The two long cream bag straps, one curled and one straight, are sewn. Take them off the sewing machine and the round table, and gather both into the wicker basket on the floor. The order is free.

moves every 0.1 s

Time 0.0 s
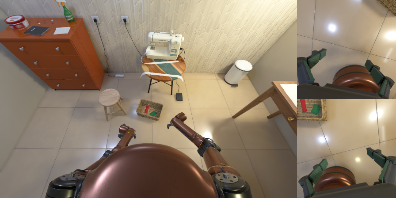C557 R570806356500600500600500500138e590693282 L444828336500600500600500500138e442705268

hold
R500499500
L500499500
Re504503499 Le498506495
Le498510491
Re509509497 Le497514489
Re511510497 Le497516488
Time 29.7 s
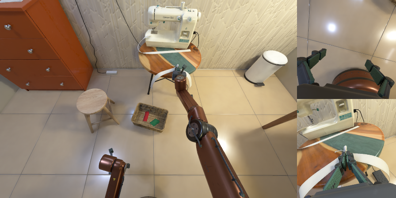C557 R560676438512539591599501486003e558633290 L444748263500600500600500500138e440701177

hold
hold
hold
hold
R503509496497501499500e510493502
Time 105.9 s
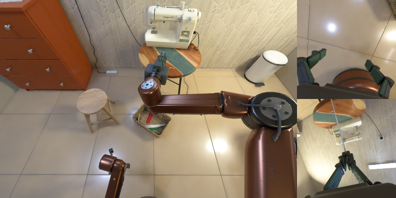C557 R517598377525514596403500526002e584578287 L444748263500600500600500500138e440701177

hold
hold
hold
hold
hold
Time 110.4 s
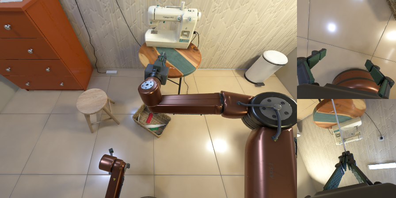C557 R517598377525514596403500526002e584578287 L444748263500600500600500500138e440701177

hold
hold
hold
hold
R500505494
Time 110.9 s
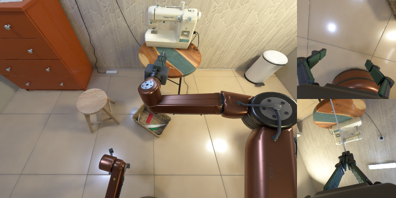C557 R517598377525514596403500526002e584578287 L444748263500600500600500500138e440701177

R499512488
R500523480500501499500e500507502
R501533474e503510502
R507543471
R514551472499501500500
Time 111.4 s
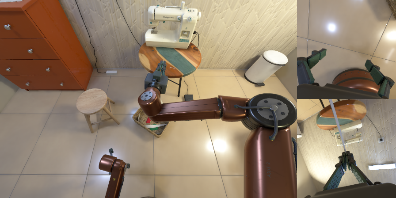C557 R517607369526514596403500526002e586581287 L444748263500600500600500500138e440701177

R522557476
R526560480498501501500
R523563486e516530499
R516565492497500501500e508531501
R503565501496500501500e494532505
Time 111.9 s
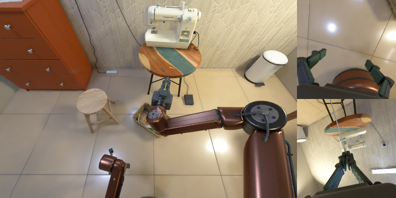C557 R526631362526516595404500527002e592593287 L444748263500600500600500500138e440701177

R489564509495500501500e482533509
R476561517494500501500
R467556521494500501500
R461553524494500501500
R459552524495500502500
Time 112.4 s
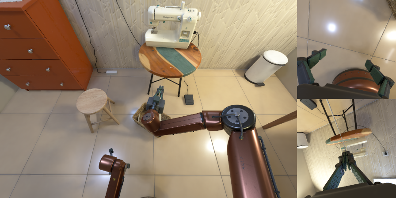C557 R517655368527523594404501527002e580606291 L444748263500600500600500500138e440701177

R458551525495499502500
R458551525495499502500e452531503
R458550525495499502500e450530501
R457550525495499501500e448531497
R458551525495499502500e447534494
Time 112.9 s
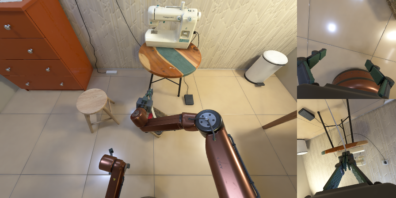C557 R501676379527530592404500528002e560619293 L444748263500600500600500500138e440701177

R459552524494499502500e447536489
R464555520494499503500e450537486
R470559515494498504500e456539482
R481564508494498505500e468539481
R491567501494498506500
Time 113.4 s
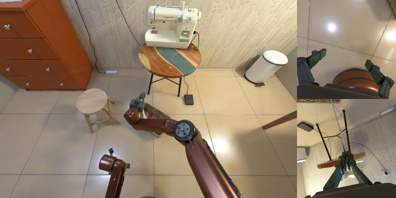C557 R488698386525538589404499527002e541635287 L444748263500600500600500500138e440701177

R502568493493498507500
R510567487493497508500
R515566484493497508500
R519566482493498508500
R520566480494499509500e516528488
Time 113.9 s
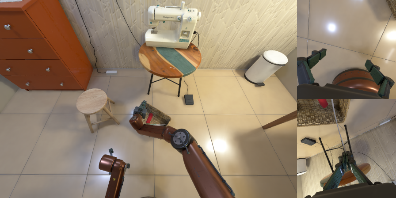C557 R491725382518548586403492525002e542648281 L444748263500600500600500500138e440701177

R522564479494500510500
R523563478494501511500
R525562476493502512500
R528560474493504513500
R529558472493505514500
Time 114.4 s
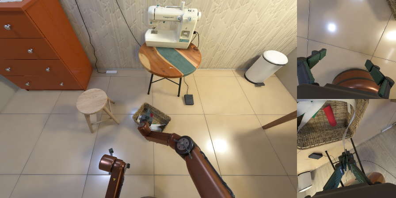C557 R500750373512557581406480528002e549660276 L444748263500600500600500500138e440701177

R530557471493506515500
R531556471493507516500e523524483
R532556470494507516500e522524482
R531555470494507516500
R530551473494506514500
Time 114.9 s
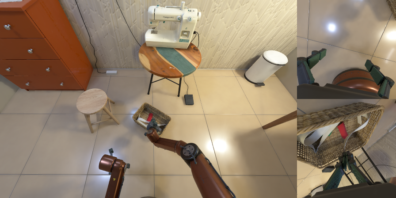C557 R512773362506566575415464538002e557670269 L444748263500600500600500500138e440701177

R526545476495506513500
R520535481496504510500
R515526485497503508500
R509515491498502505500
R505508495
